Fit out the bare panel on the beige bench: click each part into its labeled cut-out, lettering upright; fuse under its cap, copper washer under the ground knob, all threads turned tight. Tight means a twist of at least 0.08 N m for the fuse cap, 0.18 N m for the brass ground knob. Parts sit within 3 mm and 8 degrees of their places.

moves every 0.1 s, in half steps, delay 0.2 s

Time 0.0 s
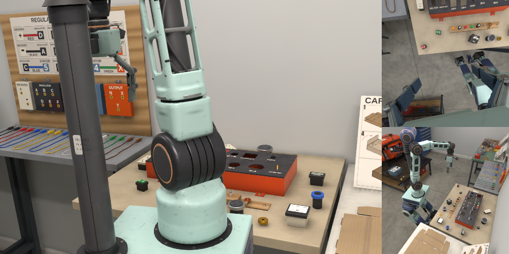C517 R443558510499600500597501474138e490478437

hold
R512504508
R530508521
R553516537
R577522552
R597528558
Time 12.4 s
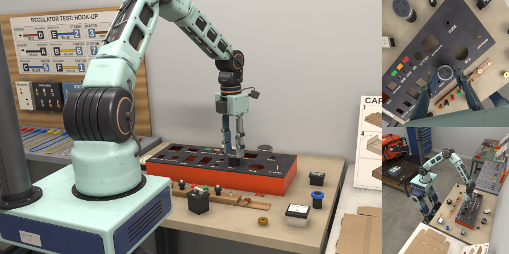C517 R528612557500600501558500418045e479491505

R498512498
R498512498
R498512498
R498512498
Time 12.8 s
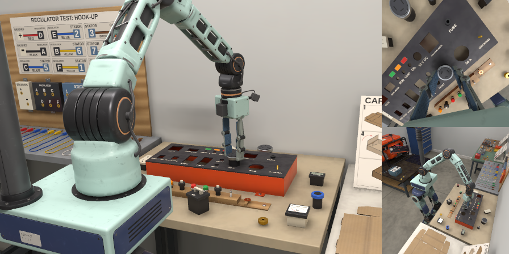C517 R528615557500600501558501418045e479492506

R500512498
R500512498
R498512498
R498512498
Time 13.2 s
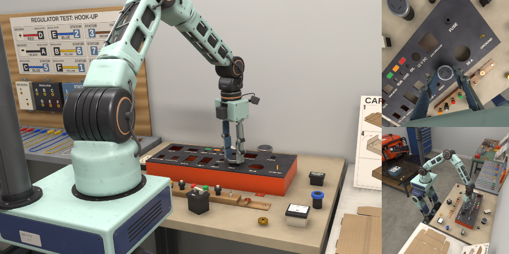C517 R528617557501600501558500418045e480494507

R498512498
R500512498
R500512498
R498512498
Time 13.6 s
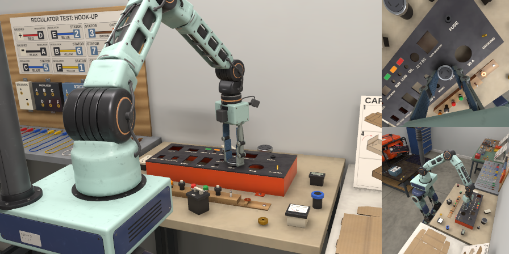C517 R528619557500600501558500418045e480495508

R498518498
R498522498
R498526498
R498532498
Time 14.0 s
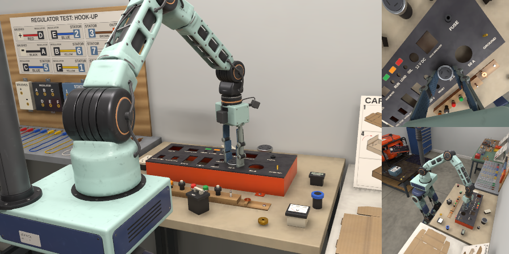C517 R528620557500600501558501418045e481496508

R498536498
R500502500
hold
hold
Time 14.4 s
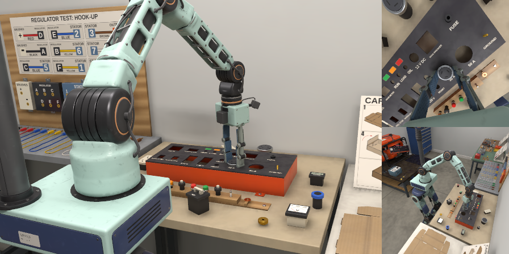C517 R529620557500600501558501418045e481496509

hold
hold
hold
R498500498
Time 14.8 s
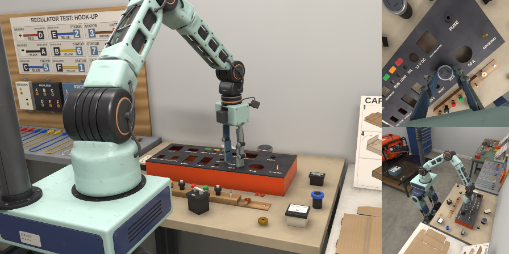C517 R528620557500600501558500418045e481495508

R498496498
hold
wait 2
R500500498
R500506498
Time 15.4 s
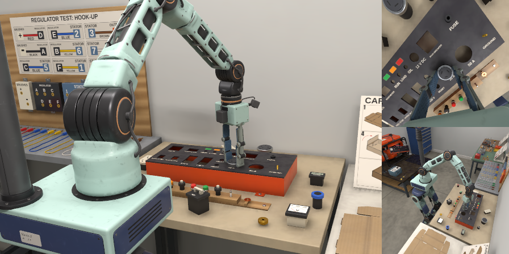C517 R528620557501600501558500418045e481495508

R498510498
R498514498
R498518498
R498522498
R498528498
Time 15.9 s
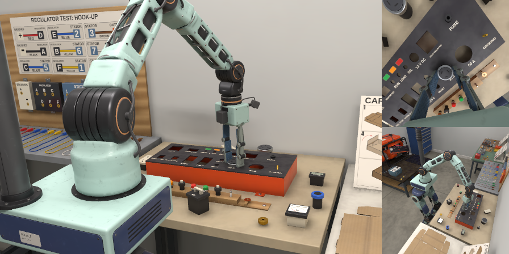C517 R528620557501600501558501418045e481495508

R498532498
R498536498
R498542498
R498544498
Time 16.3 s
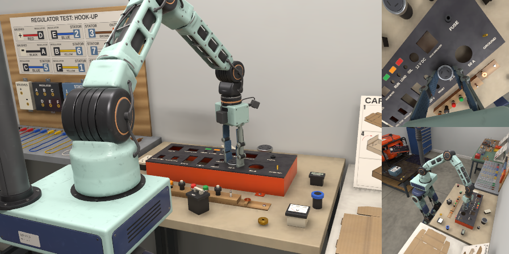C517 R528620557501600501558501418045e481496508

R502504504
hold
hold
hold
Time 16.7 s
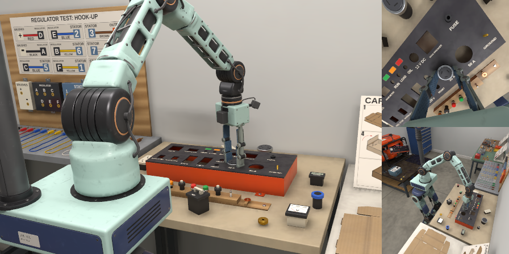C517 R528620557500600501558501418045e481496508

hold
hold
R502500502
R502496502
hold
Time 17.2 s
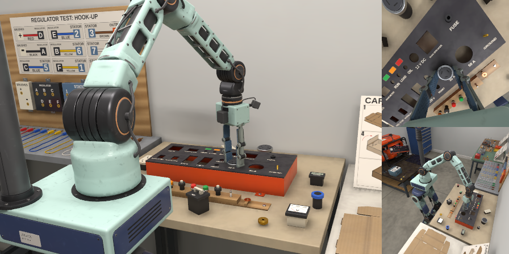C517 R529620557500600501558501418045e481496508

hold
hold
hold
R502498502502500500510
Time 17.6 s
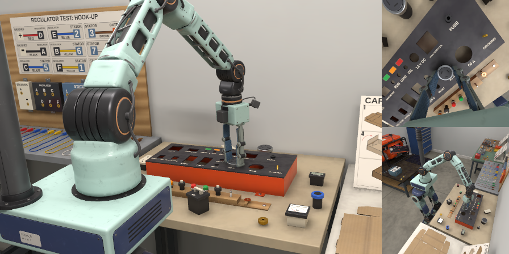C517 R529620557500600500558500418045e481496508

R502498502502500500509
hold
hold
hold
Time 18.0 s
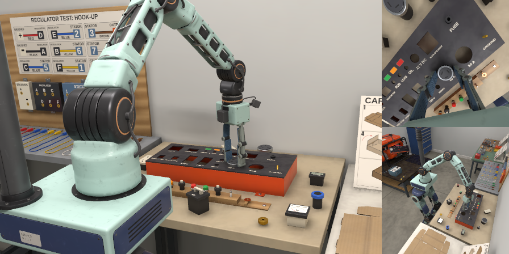C517 R529620557500600501558501418054e481495508

R498498500
R498494500500500500480
hold
hold
hold
